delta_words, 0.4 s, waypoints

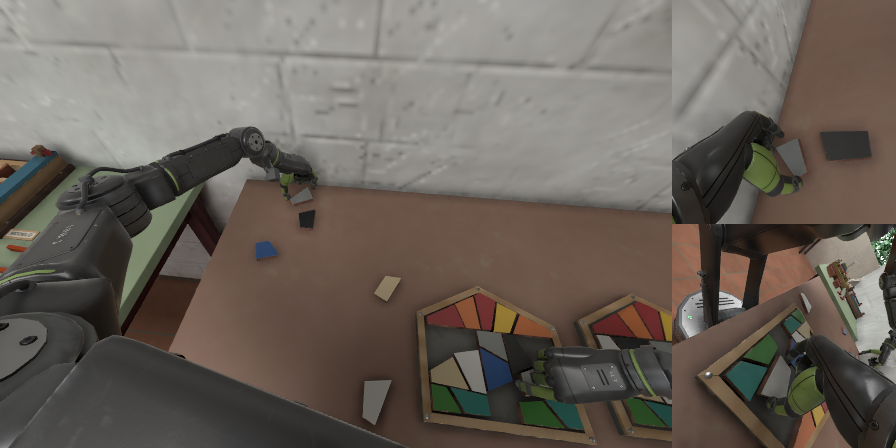R 371 571 82, -1 98 21, -99 1 -12, 38, tips 15 10 124, 15 82 125, 6 45 63, -10 42 56, -22 41 51. L -102 567 563, 1 100 1, -87 1 -50, 45, tips 15 -6 124, 15 -88 125, 6 -43 74, -10 -40 66, -22 -39 59. Base. Camera 605, 0 79 62, 100 0 0

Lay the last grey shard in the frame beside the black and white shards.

R down 5 tipaway 0 close 15t501516498i501485498m500500500r500500500l500500500 L down 4 open 1t500501500i500500500m500500500r500500500l500500499 B500500500
